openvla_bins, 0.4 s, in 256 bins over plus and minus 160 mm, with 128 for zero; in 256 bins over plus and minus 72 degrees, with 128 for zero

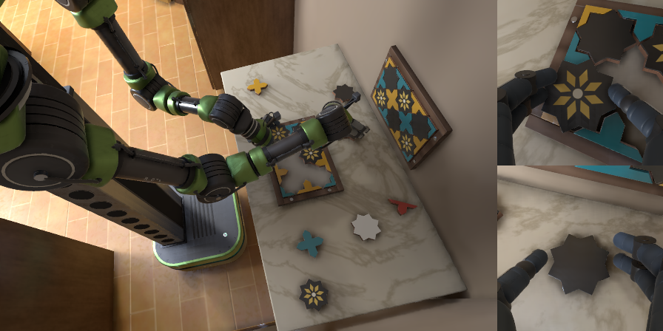R 345 -140 902, 71 8 70, 45 71 -54, 66, tips 0 -42 145, 12 41 147, -12 41 147. L 100 -108 913, 57 -10 82, 48 85 -23, 55, tips 0 37 145, 12 -31 146, -12 -40 147. Camera 1670, -12 -44 -89

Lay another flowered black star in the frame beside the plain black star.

129 130 132 128 128 128 145 128 126 128 128 130 128 128 131 128 128 129 129 128 128 127 76 128 125 128 128 131 127 128 131 127
